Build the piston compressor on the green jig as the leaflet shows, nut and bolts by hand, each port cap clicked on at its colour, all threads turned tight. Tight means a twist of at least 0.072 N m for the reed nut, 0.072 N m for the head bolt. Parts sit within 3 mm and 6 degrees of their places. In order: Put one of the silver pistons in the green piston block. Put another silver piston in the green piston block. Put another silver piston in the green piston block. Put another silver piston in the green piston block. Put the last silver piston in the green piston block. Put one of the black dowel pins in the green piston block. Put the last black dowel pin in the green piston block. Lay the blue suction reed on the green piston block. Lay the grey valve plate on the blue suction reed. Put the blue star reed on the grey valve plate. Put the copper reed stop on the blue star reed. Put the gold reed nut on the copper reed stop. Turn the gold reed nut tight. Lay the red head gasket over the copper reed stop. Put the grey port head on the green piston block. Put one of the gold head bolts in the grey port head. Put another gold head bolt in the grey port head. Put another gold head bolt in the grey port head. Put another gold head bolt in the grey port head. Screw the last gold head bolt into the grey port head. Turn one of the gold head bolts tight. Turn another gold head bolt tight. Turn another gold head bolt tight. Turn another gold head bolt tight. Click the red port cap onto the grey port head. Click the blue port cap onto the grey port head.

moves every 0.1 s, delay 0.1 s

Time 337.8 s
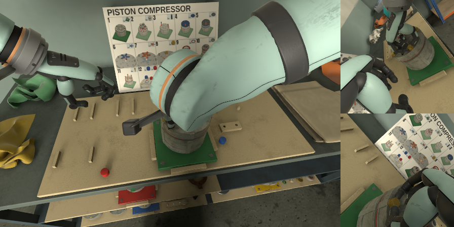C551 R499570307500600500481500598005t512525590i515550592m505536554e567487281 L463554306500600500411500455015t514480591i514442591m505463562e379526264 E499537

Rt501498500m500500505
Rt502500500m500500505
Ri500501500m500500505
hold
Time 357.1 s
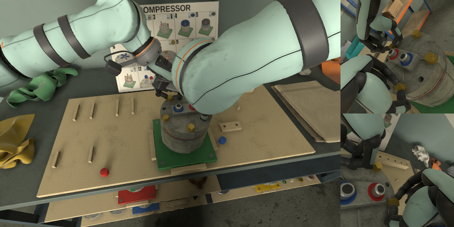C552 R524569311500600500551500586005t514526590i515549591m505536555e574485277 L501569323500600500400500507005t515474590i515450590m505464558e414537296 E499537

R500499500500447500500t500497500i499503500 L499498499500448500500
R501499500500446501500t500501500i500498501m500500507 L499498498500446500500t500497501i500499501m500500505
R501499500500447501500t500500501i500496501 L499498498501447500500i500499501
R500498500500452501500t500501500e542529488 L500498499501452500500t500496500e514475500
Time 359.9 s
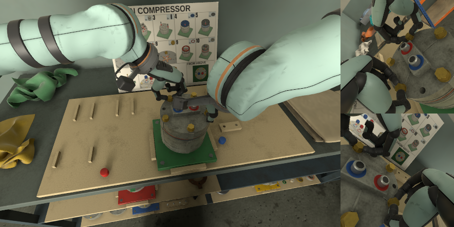C552 R524569311500600500538501593003t514526590i515548592m506536554e580488278 L501569323499600500400499493003t515472590i516450591m505464557e412532294 E499537

R500498498500531499500t500502499i500498499m500500501 L502499499499532499500t500499499i500502499m500500501
R500498499500510500500t500499500i500501500 L501499499500510499500t499501500i500500499
R500498500500482500500t500498500i500501500 L501499499500481500500t499502500i500499500
R500499500500458500500t500498500i500502500 L500498500500457501500t499503500i500498500
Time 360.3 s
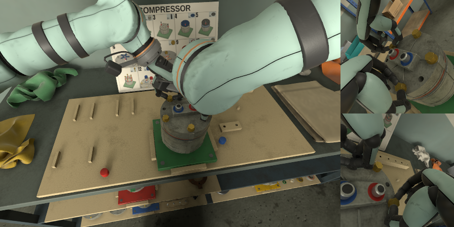C552 R524569311500600500557500582004t514526590i515549592m506536555e571484277 L501569323500600500401500514004t515473590i516450591m505464558e416536296 E499537

R500499500500448500500t500497500i500503500 L499498499500448500500t500502500i500498500
R501499500500445500500t501500500i500499500m500500507 L499498498501446499500t500497500i499499501m500500504e495471492
R500499500500447501500t501504499i500496498m500500506 L499498498501448500500i499499501
R500499500500452501500t501507498i501493497m500501502 L499498499500453500500t500499500
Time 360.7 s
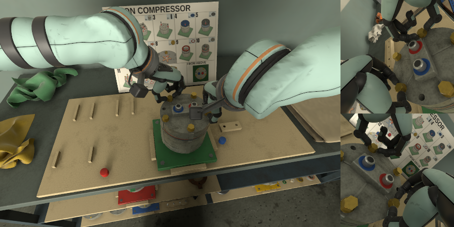C552 R523569311501600499473501596006t514524590i515549591m506536560e599501276 L500569323499600500426499433006t514474591i515448592m505464561e410521292 E499537

R500498500501469501500t501508498i501493497m500500497 L500498499501469499500t501499499i501502499
R500498500501487501500m500500497 L500498500501487500500t501496498i501505498m500500498
R499498500500495501500t500506498m500500497 L499498499500496501500t501493497i501506497m500500497
Ri501494497m500500497
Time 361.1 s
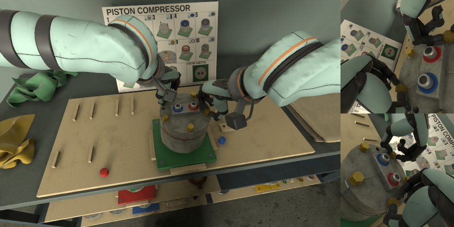C552 R524569312501600501446500584003t515526590i515548591m506536558e606505274 L500569323500600500448500415004t514474590i516451590m505464561e414516292 E499537

Rt500507497 Lt501493497i501504498m500500497
R500499499m500500498
R500499499500504500500 L500499500500504500500m500500497
R500499499499524500500 L501499500500523500500
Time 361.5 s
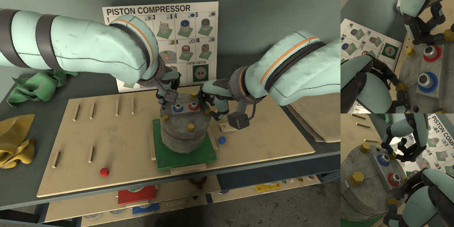C552 R524569312500600501446499584003t515526590i515548591m506536555e607506274 L500569323500600500448500415003t515473590i516451590m505464557e414516292 E499537

R500499498499544500500m500501498 L502499499499544500500m500500497
R500499498500552500500e449466513 L501499500499553500500
R500499498500554499500 L501499500500555499500
R500499498500553499500 L502499499500553499500
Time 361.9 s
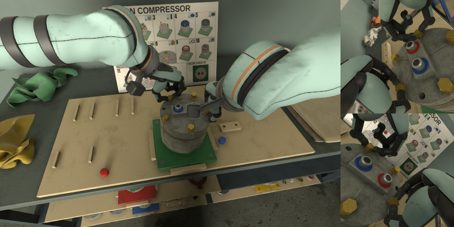C551 R524569311499600499508501600004t514526590i515548591m506537553e594497278 L501569323499600500407498464003t515473590i516451590m505464554e410525292 E499537

R500499498501548499500t501505498i501495498 L502499499500548499500t500495498i500504499m500499499
R500498498501532499500t500502499i500498499 L502498499500532499500t500498500i500502500m500499500
R499498499500510499500t500499500i500501500 L501498499500510499500t500501500i500499500m500500501
R500499500500481500500t500498500i500501500 L500499499500481500500t500502500m500501501
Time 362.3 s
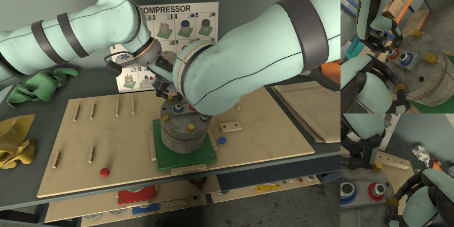C552 R524569311500600500561500579005t514526590i515549592m506537553e571485278 L501569323500600500402500519004t515473591i516450591m505463554e416535296 E499537

R500499500500457500500i500502500 L499499500500457501500t500502499i500498499
R501499499500447500500t500497500i500503500 L500498499500448500500t500502500i500498500
R501499499500446500500t500501500i500499500m499499510 L500498499500446499500t499497500i499499501m500500508
R500499500500447500500t501505499i501495498m500499509 L499498498501448499500i499498501
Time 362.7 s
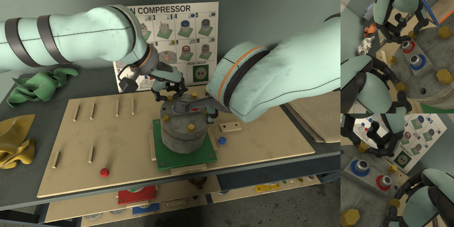C552 R524569311501600499493501600008t514523590i515551592m506537555e594497278 L500569324499600499414499449007t515475590i516448591m505464556e410523292 E499537

R500499501500452501500t501508498i501492497m500500504 L499498498501453500500t500498499i500501500m500499506
R500498501501469502500t501507497m500500497 L500498499501469500500t501496498i501504498m500499500
R501498500501490501500t500507497i501494497m500500497 L500498500501490500500t501494497i501506497m500500497
R500499499500519500500m500500497 L500498500500519500500
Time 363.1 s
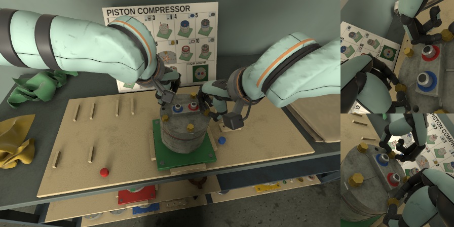C551 R523569312500600501449500586003t515526590i515548591m505536558e605506275 L500569323500600500446500416005t514474590i516450590m505463561e414515291 E499537

R500499499499543500500m500500497 L501499500499543501500t501493497i500504499m500500497
R500499498499552501500e451467512 L500499500500553500500m500500497
R500499498500554500500i501493497m500500498 L501498500500555499500
R500498498501553499500 L502498500500553499500m500500497
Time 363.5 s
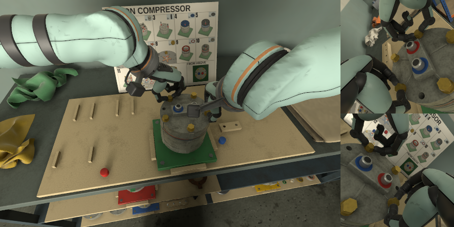C552 R524569311499600499508501600003t514527590i515548591m505536555e594497278 L500569323499600500407499463003t515472590i515451590m506464557e410523292 E499537

R500498498501548499500t501505498i501495498 L502498499500548499500t500495498m500500498
R500498498500532499500t500502499i500498499 L502499499500532499500t500498499i500501499m500500501
R500498499500510499500t500499500i500501500m500500501 L502499499500511499500t500501500i500500499
R500499499500481500500i500502500 L501498499500482500500t500502500i500499500
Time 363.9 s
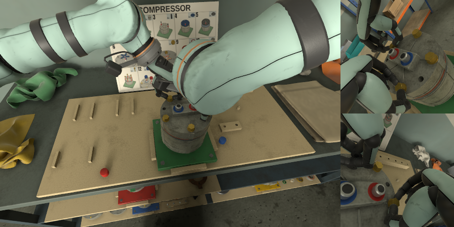C552 R524569311500600500561500579004t514526590i515548592m505536554e572485278 L501569323500600500402500520003t515473590i515450590m506464556e415534296 E499537

R500499500500457500500t500498500 L500498500500457501500t500502500i500498500
R501499500500448500500t500497500i500503499 L499499499500448500500i500498500
R501499500500446500500t501501500i500498499m500500507 L499498498500447500500t499497500i499498501m500500505
R500499500500447501500t501505499i501495498m500500506 L499498498501448500500t499495500
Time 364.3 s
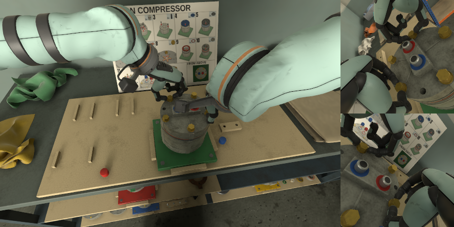C552 R524569311501600499503501600008t514523590i515551591m505536555e588493279 L500569323499600499409499458006t515475590i515448590m506464557e410525292 E499537

R500498500500452501500t501508498i501493498m500500502 L500498499501452499500t499500500
R500498500501469501500t501508497i501494497m500500497 L500497500501469499500t501498499i500502500
R500499500501490501500m500500497 L500498500501490500500t502495497i501505498m500500498
R500499499499519501500i501494497m500500497 L500499499500519501500t501493496i501506497m500500497
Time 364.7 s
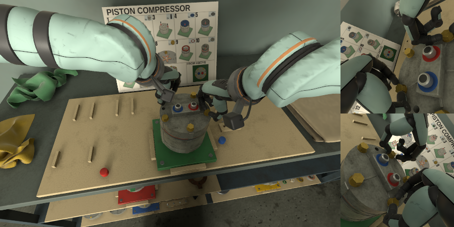C552 R523569311501600501449500586003t516527590i515548591m506536558e605506275 L500569323501600500446500416006t514475591i515448591m506464562e414513291 E499537

R500499499499543501500m500500497 L500499499499543501500t501493497i501504498
R500499499500553500500t499506498 L500499501500553500500t501493498i501503499m500500497
R500499498500554499500m500500498 L501499501500555499500
R500499498500553499500 L502499500500553499500i500504499m500500497
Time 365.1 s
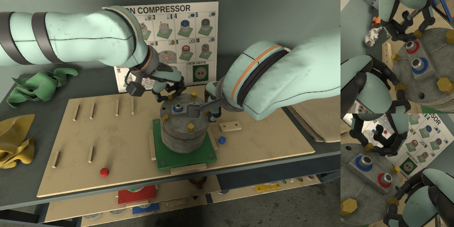C552 R524569311500600499509501600003t515527590i515548591m506536555e594498279 L500569323499600500407499463003t515472590i516450590m506464558e410522292 E499537

R500499498500548499500t500505498i501495498 L502499499500549499500t500495498i500504499
R500499498501532499500t500502499i500498499 L502499499500532499500t500499499i500501499m500500501
R500498499501510499500t501499500i500501500m500500501 L502499499499510499500t500501500i501500500
R500499499500481500500t501498500 L501499499500482500500t500502500i501499500
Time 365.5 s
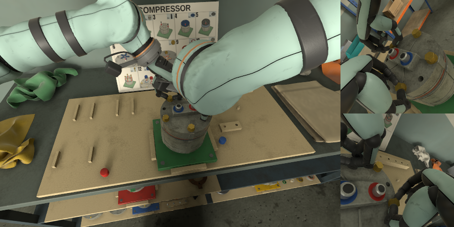C552 R524569311500600500561500579003t514526590i515549592m506536554e573486279 L501569323500600500402500519003t516472590i515450590m506464557e415533296 E499537

R500499500499457500500t501498500i500502500 L500499500500458501500t499502500i500498500
R501499500500448500500t500497500i500503499 L500498499500448500500
R501499500500446501500t500503500i499500500m500500508 L499497498501446500500t500497500i499499501m500500505
R501499499500447501500t500501500i499500500 L499497498501447500500t500499500i499499501
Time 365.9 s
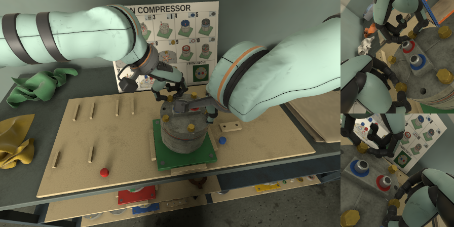C552 R524569311501600499492501600007t515524590i515551591m506536557e595499279 L500569323499600500414499449006t515474590i515448591m506464559e410520291 E499537

R501498500501452501500t500504499i501497499m500501505 L500498499501452499500t500497499i499501500m500500503
R500498501501469501500t500505498i501494498m500501499e523516490 L500498500501469499500t501495497i501504498m500499498
R499499501500490501500t500507497i501493497m500500497 L499498500501491500500t501493497i501506497m500500497
R499499499499519501500 L499499499500519501500m500500497
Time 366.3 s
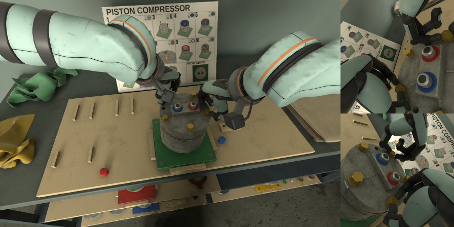C552 R523569312501600501448500585003t515527590i516549591m506537561e606507275 L500569323501600500446500416005t514474590i515450590m506463561e414511290 E499537

R499499498499543500500m500500497 L500499500499543501500t501493497m500500497
R499499498500553500500 L501499500500553500500
R499499498501555500500t501506498i501494498m500500497 L501499500500555499500i501504499m500500497
R500499498500553499500 L502499500500553500500
